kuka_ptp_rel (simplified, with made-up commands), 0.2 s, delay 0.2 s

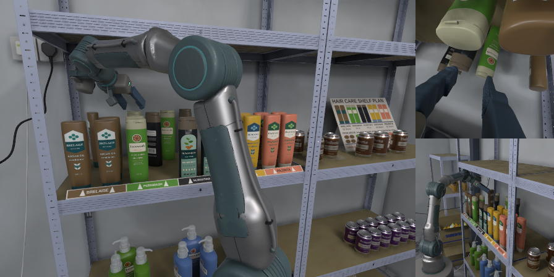R joints -39 10 78 -50 67 69, 596 238 1267, 77 -28 -58, 34 94 -1, 53. Torso joints 43. Base. Camera -299 193 1333, 93 -28 -22, -29 -96 1

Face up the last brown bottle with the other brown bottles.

PTP_REL {A1 0.23, A2 0.77, A3 -1.01, A4 4.36, A5 -5.78, A6 -7.32}
